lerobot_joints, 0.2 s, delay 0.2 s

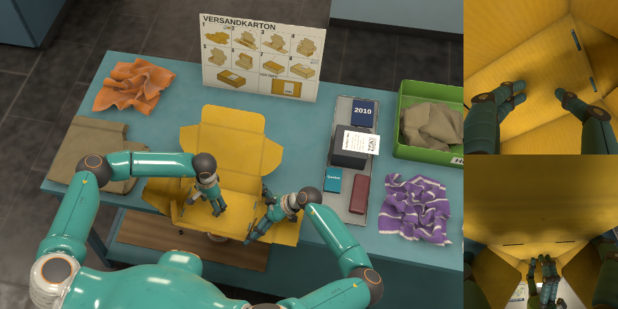R joints 47 51 -49 88 -74 59 23, 454 -110 811, -4 73 -68, -100 -3 3, 126, tips 0 -102 125, 12 83 141, -12 104 127. L joints 85 30 -83 83 -98 77 127, 463 22 819, 0 1 -100, 57 82 0, 45, tips 0 31 146, 12 -31 147, -12 -31 146. Torso joints 478. Base. Camera -241 -281 2287, 52 16 -84, 22 -97 -5
{"right_j1.pos": 47.0, "right_j2.pos": 51.0, "right_j3.pos": -48.5, "right_j4.pos": 87.9, "right_j5.pos": -74.1, "right_j6.pos": 58.5, "right_j7.pos": 22.6, "right_grip.pos": 100, "right_thumb_x.pos": 0.0, "right_thumb_y.pos": -102.3, "right_thumb_z.pos": 125.3, "right_index_x.pos": 11.5, "right_index_y.pos": 83.3, "right_index_z.pos": 140.7, "right_middle_x.pos": -11.5, "right_middle_y.pos": 104.5, "right_middle_z.pos": 126.8, "left_j1.pos": 85.2, "left_j2.pos": 30.1, "left_j3.pos": -82.7, "left_j4.pos": 83.4, "left_j5.pos": -98.2, "left_j6.pos": 76.8, "left_j7.pos": 126.9, "left_grip.pos": 36, "left_thumb_x.pos": 0.0, "left_thumb_y.pos": 31.2, "left_thumb_z.pos": 145.7, "left_index_x.pos": 11.5, "left_index_y.pos": -30.9, "left_index_z.pos": 146.5, "left_middle_x.pos": -11.5, "left_middle_y.pos": -30.5, "left_middle_z.pos": 146.4, "t1.pos": 478.1, "forward.pos": 0.0, "left.pos": 0.0, "turn_left.pos": 0.0}

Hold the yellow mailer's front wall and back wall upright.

{"right_j1.pos": 47.5, "right_j2.pos": 51.1, "right_j3.pos": -48.9, "right_j4.pos": 88.8, "right_j5.pos": -74.9, "right_j6.pos": 57.6, "right_j7.pos": 25.0, "right_grip.pos": 100, "right_thumb_x.pos": 0.0, "right_thumb_y.pos": -79.8, "right_thumb_z.pos": 139.5, "right_index_x.pos": 11.5, "right_index_y.pos": 62.4, "right_index_z.pos": 148.0, "right_middle_x.pos": -11.5, "right_middle_y.pos": 82.3, "right_middle_z.pos": 141.5, "left_j1.pos": 84.7, "left_j2.pos": 29.0, "left_j3.pos": -83.8, "left_j4.pos": 82.2, "left_j5.pos": -99.4, "left_j6.pos": 76.3, "left_j7.pos": 127.3, "left_grip.pos": 47, "left_thumb_x.pos": 0.0, "left_thumb_y.pos": 33.4, "left_thumb_z.pos": 146.4, "left_index_x.pos": 11.5, "left_index_y.pos": -33.9, "left_index_z.pos": 148.4, "left_middle_x.pos": -11.5, "left_middle_y.pos": -49.4, "left_middle_z.pos": 149.2, "t1.pos": 476.9, "forward.pos": 0.0, "left.pos": -0.1, "turn_left.pos": 0.0}
